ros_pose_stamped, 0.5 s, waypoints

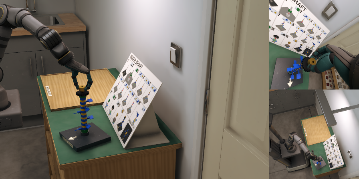R 411 -302 231, -1 1 -100, 90 -44 -1, 18, tips 12 24 104, 20 54 105, 6 55 105. Base. Camera 176 -1611 760, 30 87 -38, 95 -32 0
pose: {position: {x: 0.4106, y: -0.3022, z: 0.2313}, orientation: {x: -0.848, y: -0.530, z: 0.000, w: 0.007}}
gripper: {position: 0.0182}
thumb: {thumb_x: 0.0118, thumb_y: 0.0236, thumb_z: 0.1042}
index: {index_x: 0.0201, index_y: 0.0537, index_z: 0.1049}
middle: {middle_x: 0.0055, middle_y: 0.0551, middle_z: 0.1055}
base: {forward: 0.0000, left: 0.0000, turn_left: 0.000}

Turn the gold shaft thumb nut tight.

pose: {position: {x: 0.4106, y: -0.3022, z: 0.2333}, orientation: {x: -1.000, y: 0.020, z: 0.000, w: -0.001}}
gripper: {position: 0.0031}
thumb: {thumb_x: 0.0128, thumb_y: 0.0326, thumb_z: 0.1023}
index: {index_x: 0.0195, index_y: 0.0494, index_z: 0.1039}
middle: {middle_x: 0.0054, middle_y: 0.0469, middle_z: 0.1027}
base: {forward: -0.0001, left: 0.0001, turn_left: 0.000}
